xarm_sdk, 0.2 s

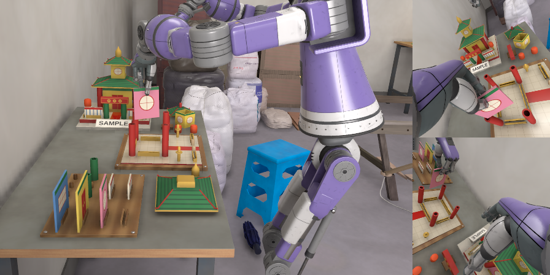R 495 -319 1108, 0 0 -100, 77 64 0, 96, tips 15 -12 123, 21 106 124, 4 106 125, -13 107 122. L 526 2 1016, -1 1 -100, -49 87 1, 0, tips 15 -38 124, 23 -53 126, 5 -53 125, -10 -42 56. Base. Camera 224 1347 1346, 7 -94 -33, -99 -9 5
right.set_servo_cartesian([495.0, -319.2, 1108.4, 179.7, 0.0, 129.8])
right.set_gripper_position(850)
right.move_thumb(15.0, -12.1, 123.1)
right.move_index(21.1, 105.7, 124.2)
right.move_middle(4.0, 106.4, 125.3)
right.move_ring(-12.5, 106.8, 121.6)
left.set_servo_cartesian([525.7, 1.7, 1016.0, 179.6, -0.1, -150.7])
left.set_gripper_position(2)
left.move_thumb(14.8, -37.9, 124.2)
left.move_index(23.1, -53.1, 125.8)
left.move_middle(5.5, -53.2, 124.9)
left.move_ring(-10.1, -42.3, 56.0)
base.move(0.0, 0.0, 0.0)

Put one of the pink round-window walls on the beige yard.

right.set_servo_cartesian([494.9, -319.2, 1108.3, 179.7, -0.1, 129.8])
right.move_thumb(14.9, -12.0, 123.1)
right.move_index(21.1, 105.6, 124.3)
right.move_middle(3.9, 106.3, 125.3)
right.move_ring(-12.6, 106.7, 121.6)
left.set_servo_cartesian([531.8, -58.4, 1023.0, 180.0, -0.3, -160.7])
left.set_gripper_position(0)
left.move_thumb(16.2, -50.8, 119.2)
left.move_index(21.6, -45.1, 122.9)
left.move_middle(5.3, -47.4, 121.8)
left.move_ring(-10.1, -41.5, 56.3)
base.move(-0.3, 0.1, 0.0)
